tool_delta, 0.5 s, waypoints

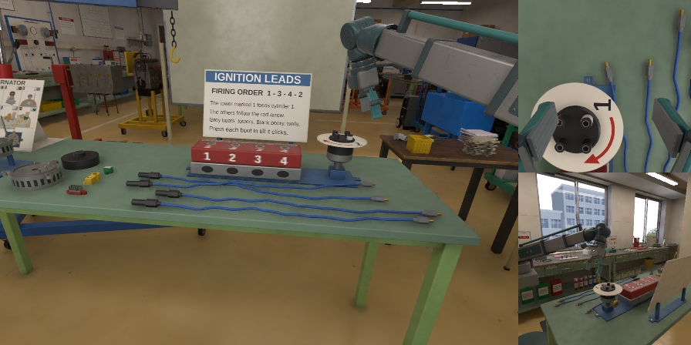R 339 151 852, 33 94 1, -4 3 -100, 91. Base. Camera 389, 1 38 92, 100 -3 0

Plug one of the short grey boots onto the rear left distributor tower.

R471562558533541464447
